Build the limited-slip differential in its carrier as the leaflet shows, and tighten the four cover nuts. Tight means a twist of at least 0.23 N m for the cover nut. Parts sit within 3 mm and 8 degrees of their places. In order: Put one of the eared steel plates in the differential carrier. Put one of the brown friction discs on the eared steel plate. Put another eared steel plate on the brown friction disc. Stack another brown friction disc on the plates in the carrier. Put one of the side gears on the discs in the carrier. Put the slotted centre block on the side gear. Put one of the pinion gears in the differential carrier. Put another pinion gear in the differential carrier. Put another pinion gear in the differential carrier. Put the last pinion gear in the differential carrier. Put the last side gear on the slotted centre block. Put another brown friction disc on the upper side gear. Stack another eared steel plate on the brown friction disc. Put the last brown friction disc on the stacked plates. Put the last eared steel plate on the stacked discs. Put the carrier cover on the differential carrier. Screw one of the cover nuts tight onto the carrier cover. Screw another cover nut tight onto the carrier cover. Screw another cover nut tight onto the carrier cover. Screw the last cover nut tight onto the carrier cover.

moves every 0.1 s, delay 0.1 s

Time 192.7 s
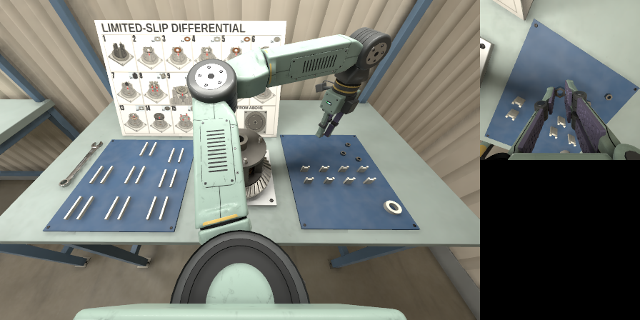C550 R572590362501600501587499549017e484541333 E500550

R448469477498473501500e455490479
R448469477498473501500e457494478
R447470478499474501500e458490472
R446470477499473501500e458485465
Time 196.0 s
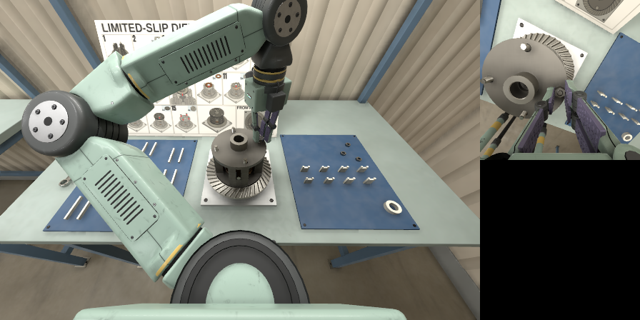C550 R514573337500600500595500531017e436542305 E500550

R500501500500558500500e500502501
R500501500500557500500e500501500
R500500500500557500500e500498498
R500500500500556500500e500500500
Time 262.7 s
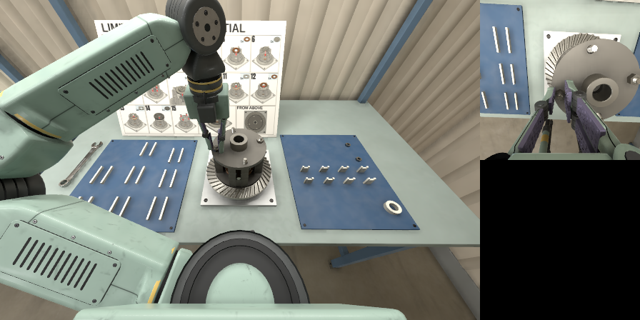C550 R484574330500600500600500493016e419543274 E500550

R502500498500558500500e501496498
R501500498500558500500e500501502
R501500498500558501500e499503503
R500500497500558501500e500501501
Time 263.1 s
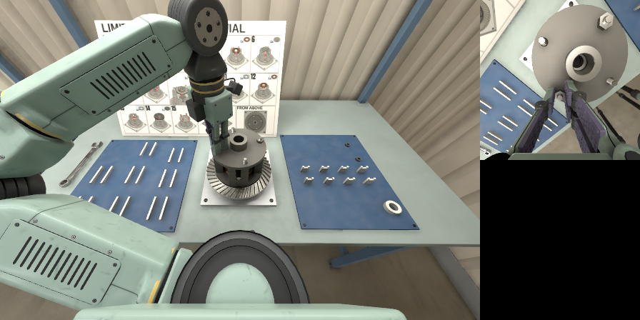C550 R485574329500600500561500421016e419543274 E500550

R500500497500558500500e500498497
R499500497500558500500e501497496
R499500497500558500500e500498496
R498500498500557501500e500499497
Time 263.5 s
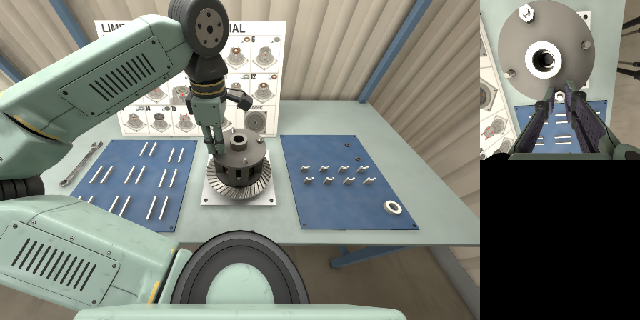C550 R485574328500600500481500402016e419543274 E500550

R498500498500558501500e500499498
R497500498500556501500e499500497
R497500499500557500500e499502499
R497500499500558501500e500500499
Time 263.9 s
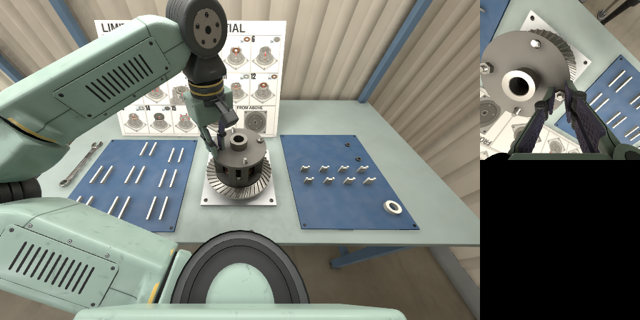C550 R485574327500600500420500440016e419543273 E500550

R497500500500557501500e500498498
R497500500500556500500e499502499
R497500501500557500500e498509505
R498500501500549501500
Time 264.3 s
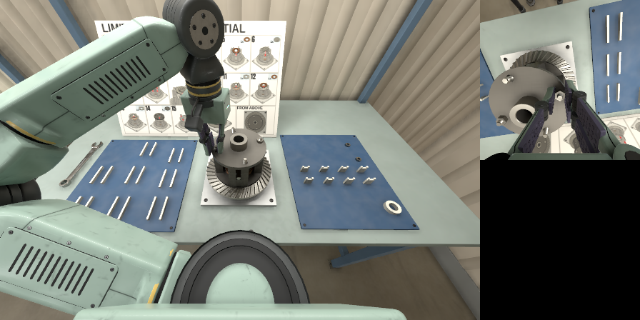C550 R483574327500600500405500530016e418543272 E500550

R499500501500531501500
R499500500500516500500
hold
R500500500500503500500
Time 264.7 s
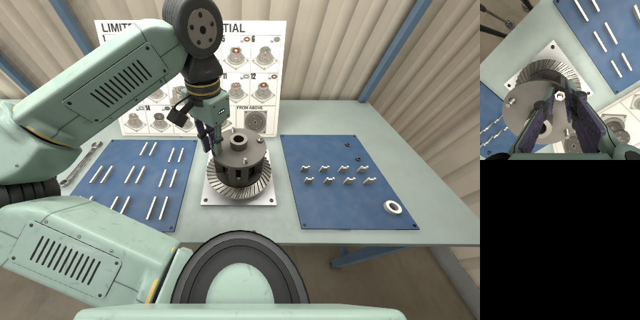C550 R483574327500600500423500564018e417549277 E500550

hold
hold
R500500500500501500510
R500500500500501500506
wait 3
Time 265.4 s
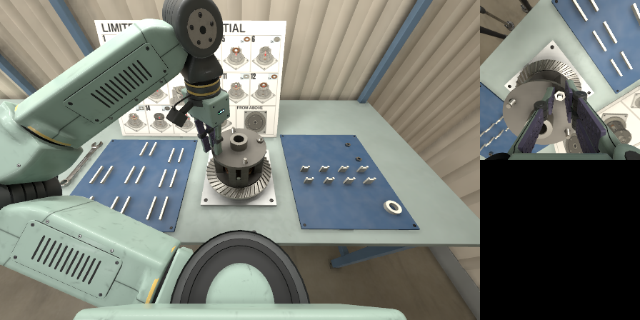C550 R483574327500600500424500565018e417549277 E500550

hold
hold
hold
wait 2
R500486500e503490499
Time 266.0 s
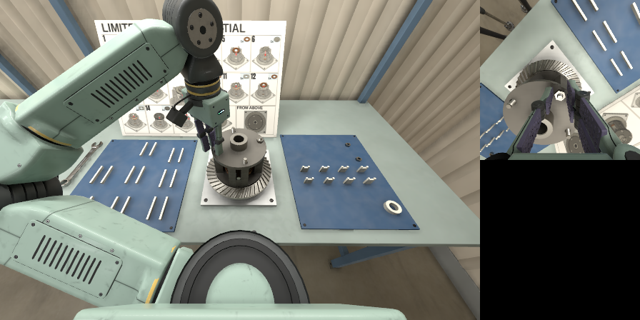C550 R483574327500600500425500566024e417550277 E500550

R504474501500497500504e508479501
R521472503500486500500e516465505
R540479507500473500500e525454510
R555489509500465500500e532454519
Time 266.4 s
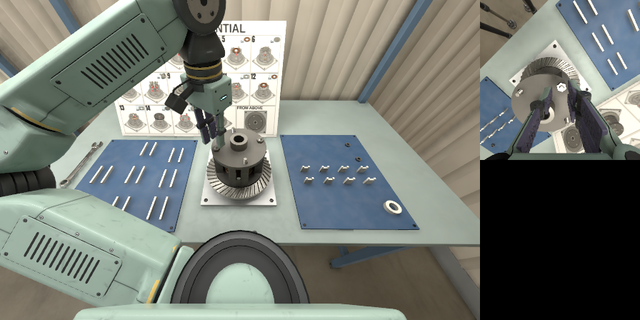C550 R486566328500600500419500559028e421542278 E500550

R561498510500462500500e533473536
R562503511500462499500e533491550
R564503511501462499500e537500556
R564504511501461499500e542504557
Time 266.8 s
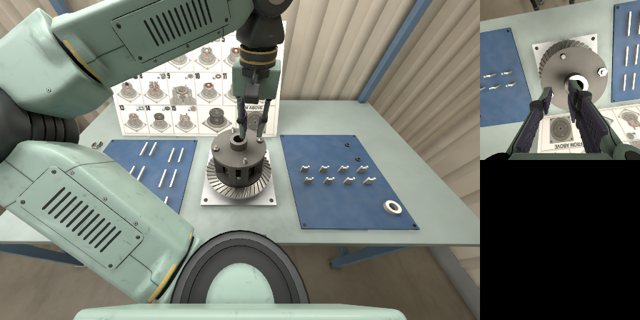C550 R511563332499600500400499510028e435528292 E500550

R564508511501461499500e546509555
R561514510500462499500e546509546
R561520510500462499500e548514544
R560524510501461499500e549512537
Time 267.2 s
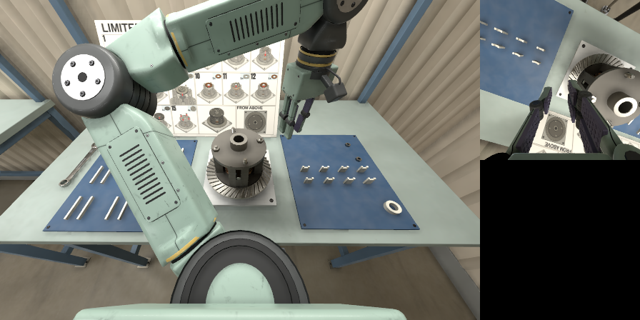C550 R537566337499600500411499455028e454530314 E500550

R559526510501462499500e549513531
R559526510501461499500e551514527
R559527510501461499500e552515524
R559527510501462499500e552509517
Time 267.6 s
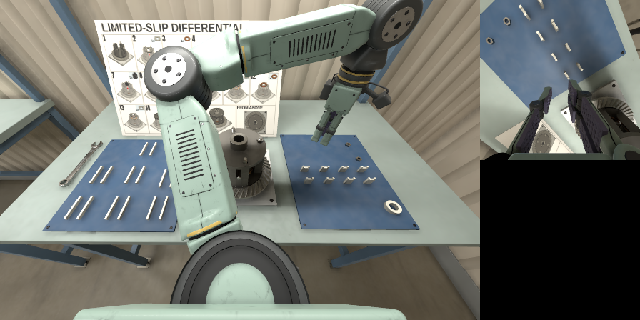C550 R563576341499600499449499414028e476535328 E500550

R559527510501462499500e553512514
R558526510501462499500e553517511
R557527509501462499500e554515506
R554526509501465499500
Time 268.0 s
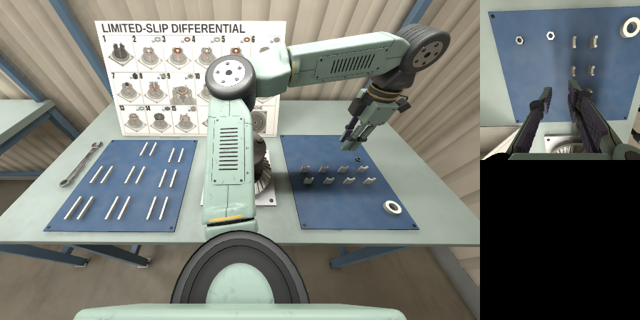C550 R587587345499600499503499400028e499541334 E500550

R547522508501470499500
R535517506501480499500
R525513504501488499500
R513507502501495499500
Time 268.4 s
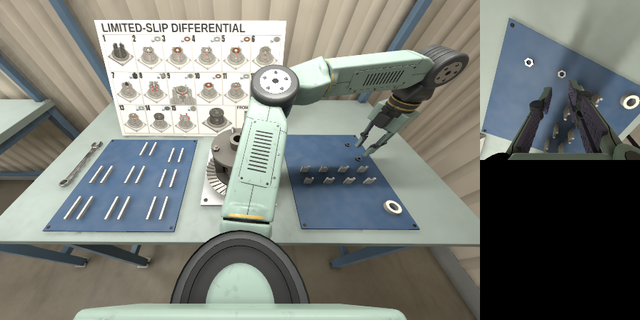C550 R607596348499600500544500410028e519544334 E500550

hold
hold
hold
R501508501500502500500
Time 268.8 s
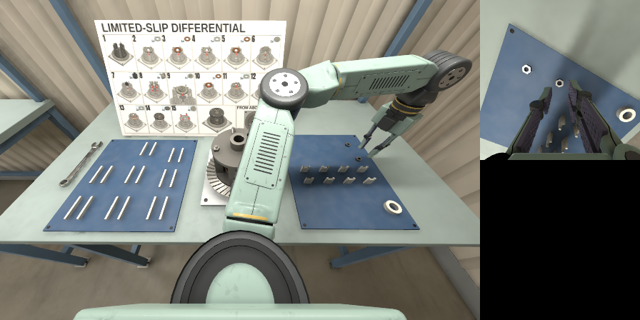C550 R610598348500600500548500412028e522545333 E500550

R501516501500504500500
R500522501500505500500
R500521501500505500500
R500517500
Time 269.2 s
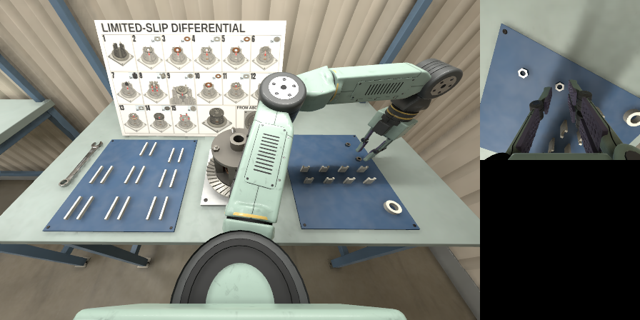C550 R610603349500600500544500410028e521548334 E500550

R500513500
R500508500
R500503500
R500501500
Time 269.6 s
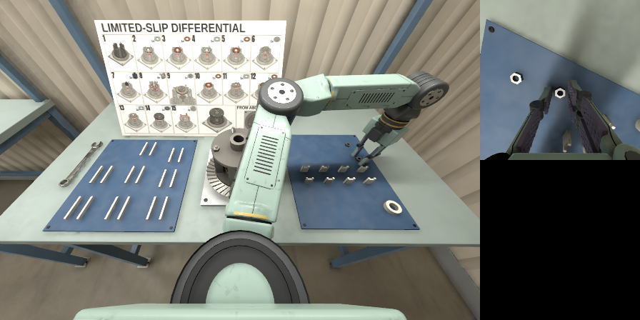C550 R610609349500600500542500409028e521551335 E500550

R500500500500500500482
hold
R500500500
hold
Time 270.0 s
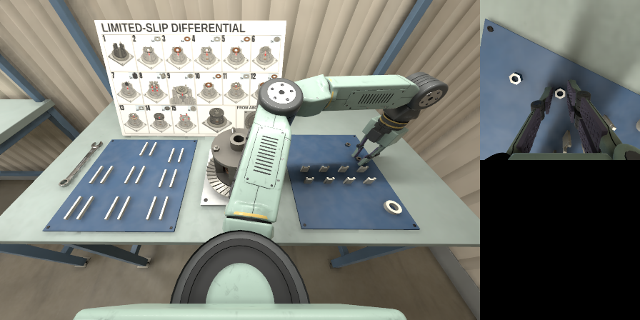C550 R610609349500600500542500409022e521551335 E500550

hold
hold
R500499500
R500496500
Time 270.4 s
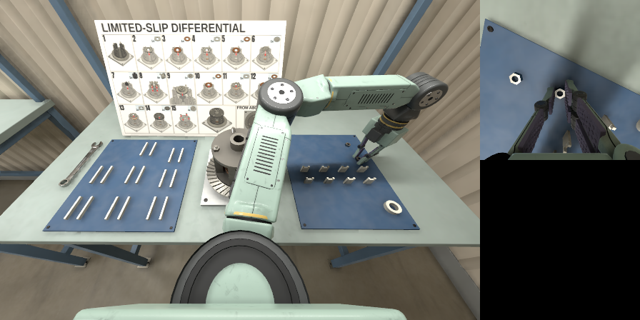C550 R610609349500600500542500409017e521551335 E500550

R500492500
R500486500
R500481500
R500479500
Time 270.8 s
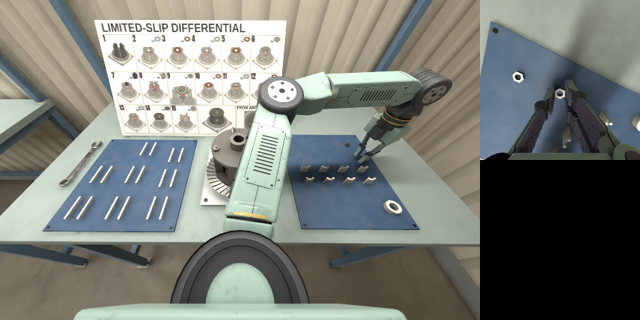C550 R610606349500600500542500409017e521549335 E500550

R500480500
R500488500
R500496500
hold
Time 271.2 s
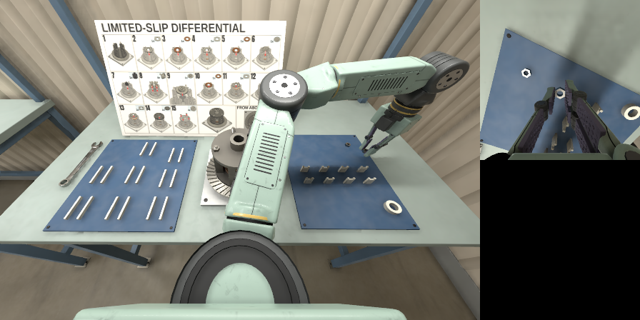C550 R610598349500600500542500409017e522546333 E500550

hold
R487495500500496500500
R473489500500489500500
R459483500500477500500
R450480499499465500500e451490502
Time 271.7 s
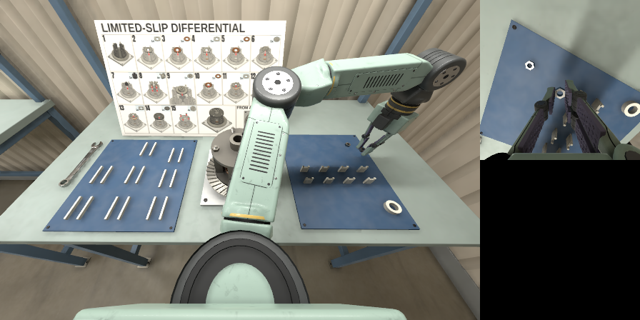C550 R605596349500600501548501412017e516544334 E500550

R445478499499458500500e447492500
R441477500499455500500e446497498
R441475499499455501500e447493492
R441476499499455501500e449488486
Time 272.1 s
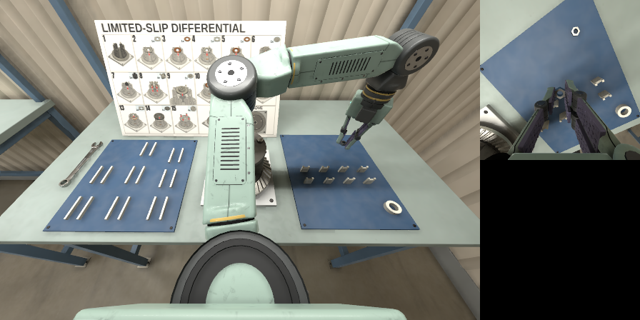C550 R582587349501600501588500453017e494540334 E500550

R439475499499454501500e449492485
R440476499499454501500e450492481
R441477500499454501500e452486474
R442476499499455501500e456493475
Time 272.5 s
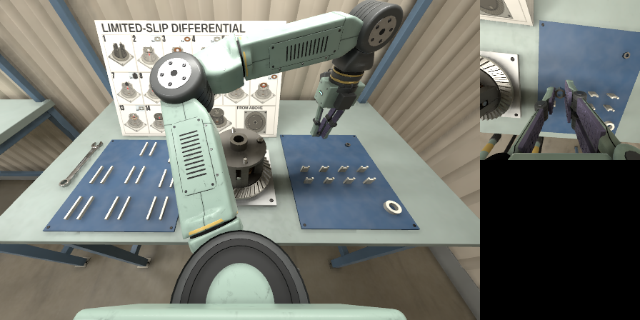C550 R557577348501600501598499518017e471536327 E500550

R440476499499455500500e457496472
R438478500499454500500e458490465
R439483500499455501500e461486459
R439487499499455501500e464486456
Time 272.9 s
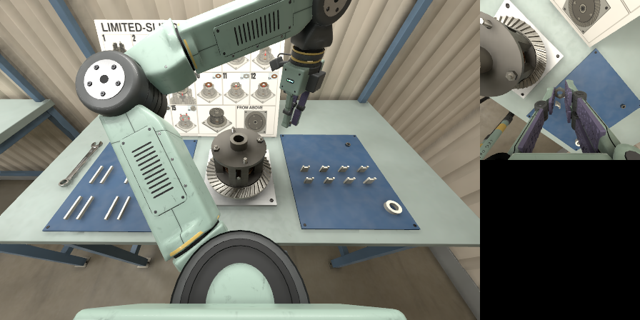C550 R532567348501600501567499575017e452532314 E500550

R437493499499455501500e466490454
R440498500500458500500e470494456
R449503500500469500500e476499465
R461507499499482501500
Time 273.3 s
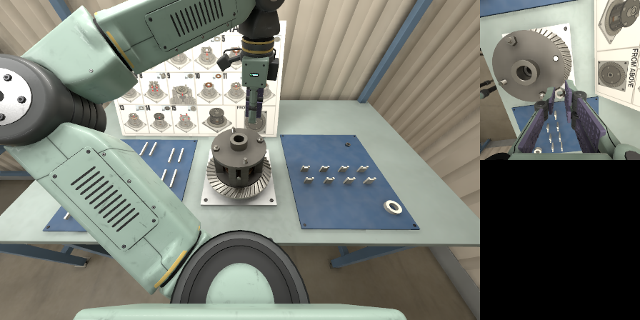C550 R506564348500600500508499600017e437528295 E500550

R477511500499492501500
R491512501
R498508500
hold
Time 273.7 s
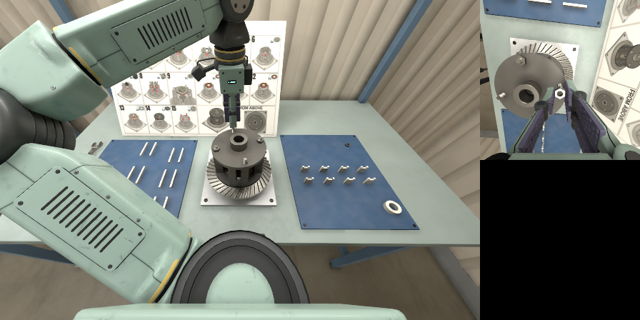C550 R495568348500600500491500600017e431530288 E500550

hold
hold
R500503501500495500500
R500506501500490500500
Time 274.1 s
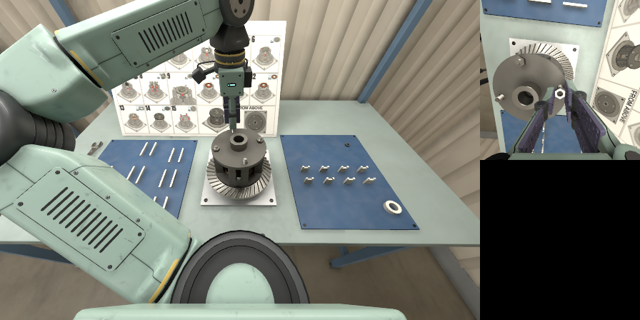C550 R495569348500600500491500600017e431530288 E500550

R500508501500487500500
R500509500500487500500
R500507500501490500500
R500504500501493500500
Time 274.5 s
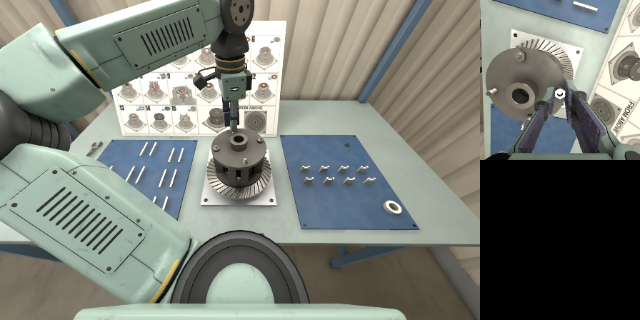C550 R495572348500600500475500597017e431529286 E500550

hold
hold
R500501500500523500500
R500501500500546500500e492527518
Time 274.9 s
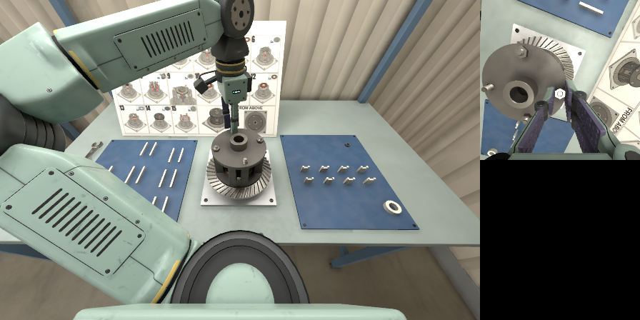C550 R495573348500600500469500595017e432528286 E500550

R500501500500557500500
R500501500500558500500
R500501500500557500500
R500501500499558500500e499514510
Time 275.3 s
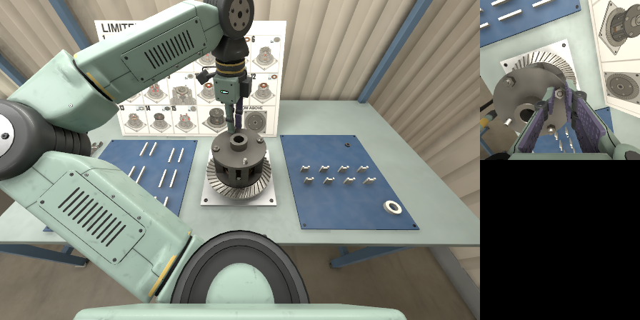C550 R495573348500600501541500591017e429539293 E500550

R500501499499557500500e500501500
R500501499500557500500e500496496
R500501499500557500500e500501500
R500501499500558500500e500501501
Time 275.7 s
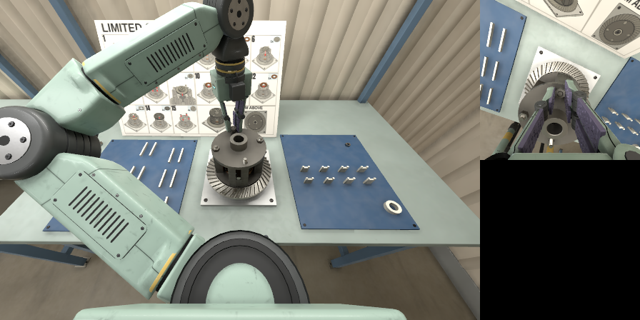C550 R495573348500600500595500530017e428542295 E500550

R500501499500556500500e500498499
R499501499500556501500e500502501
R499501499500557501500e500502501
R499501499499557501500e500498499
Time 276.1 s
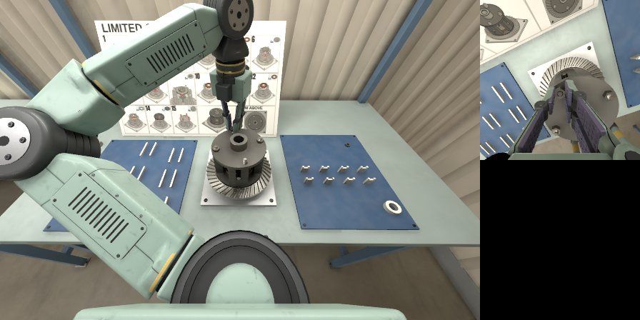C550 R495573348500600501586500449017e428542295 E500550

R499501499499557501500e500501501
R499501499499557500500e500501500
R499501499499558500500e500498498
R499501500500557501500e500501501
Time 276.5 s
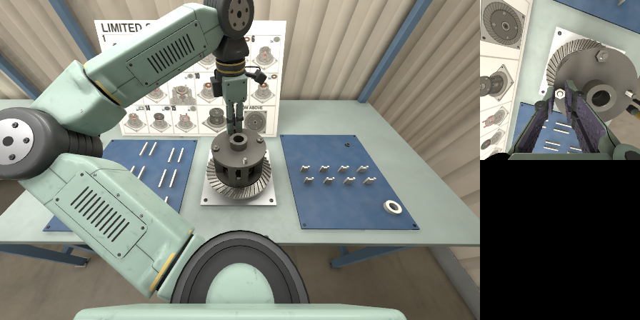C550 R495573348500600500529500404017e428543295 E500550

R498501500500557501500e500501501
R498501500500557500500e500499499
R498501500500557500500e500498498
R499501500500556501500e500499500
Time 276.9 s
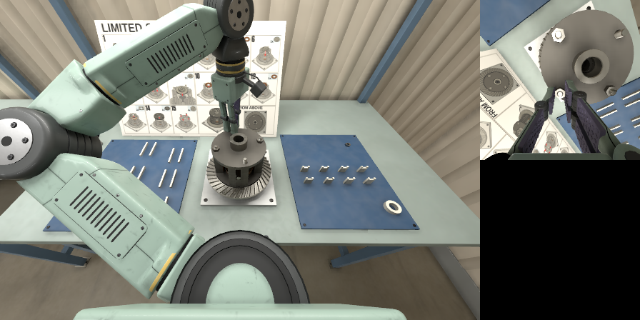C550 R495573348500600500439500421017e428543295 E500550

R499501500500556501500e500499500
R499501501500557500500e500500500
R499501501500558500500e500501500
R499501501500555500500e500508506
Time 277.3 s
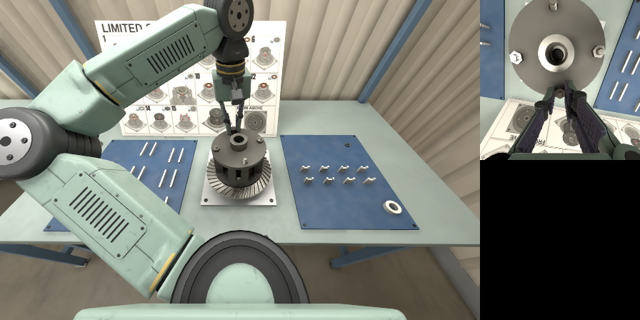C550 R495573348500600500400500492017e428543295 E500550

R499501501500544500500
R499501501500532501510e500507505
R500501501500516500500
R500500500500506500500
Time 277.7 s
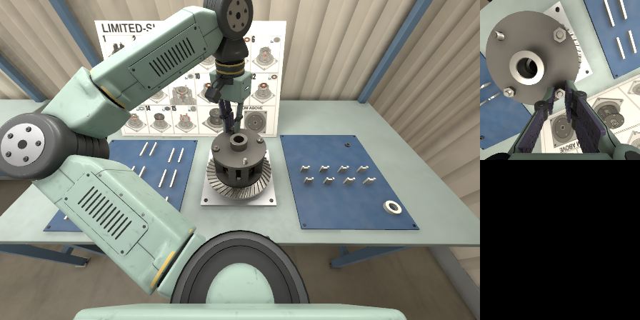C550 R495573348500600500414500550017e428546297 E500550

hold
hold
hold
R500500500500476500500
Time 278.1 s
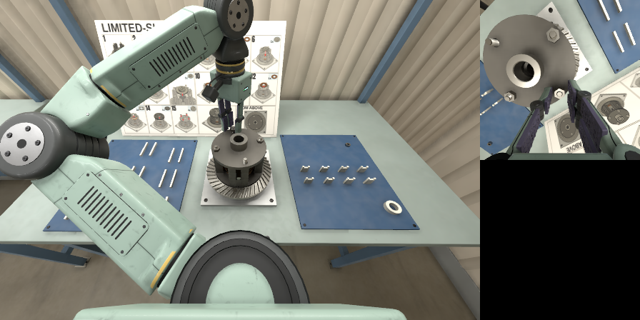C550 R495573348500600500419500559027e428546297 E500550

R500500500500453500500e501476483
R500500500501443500500
R500499500501443500500
R500500500500442500500e503484489
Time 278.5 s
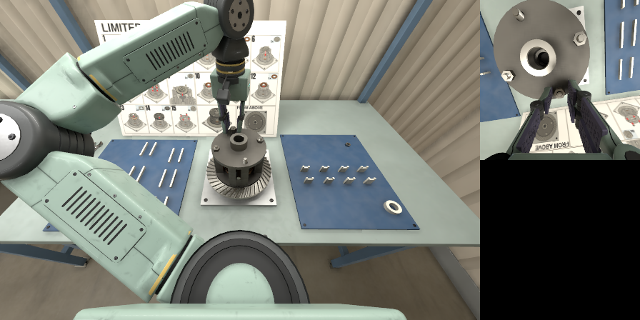C550 R495573348500600500400500509027e429538292 E500550

R500500500500442499500e500498499
R500500500500444499500e499503501
R500500500500443500500e500499499
R500500500500443500500e500500500
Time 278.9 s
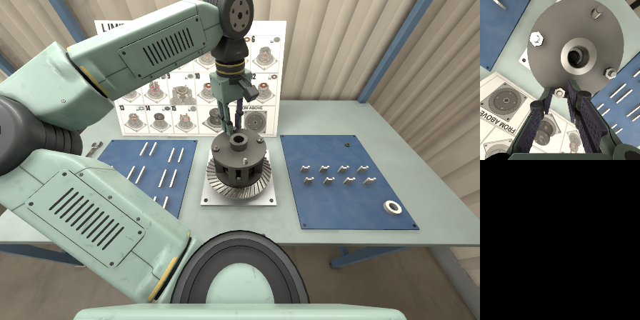C550 R495573348500600500428500430027e430534289 E500550

R500500500500442500500e500501501
R500500500500443500500e500499499
R501500500500444500500e501498499
R500499500500443500500e500500500
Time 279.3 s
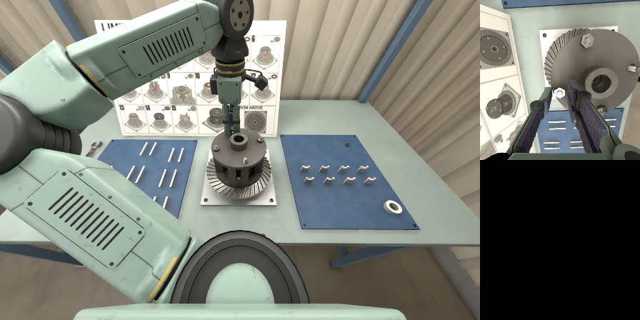C550 R495573348500600500494500400027e430534289 E500550

R500500500500442500500e499504502
R500500500500443500500e499500500
R500500500500442500500e500499499
R500500500500442500500e500501501
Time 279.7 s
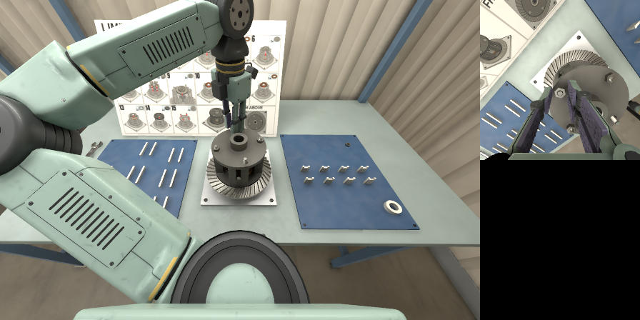C550 R495573348500600500578500437027e430534289 E500550

R500500500500441500500e500500500
R500500500500442500500e501497498
R500500499500443500500e501499500
R500500500500443500500e500500500
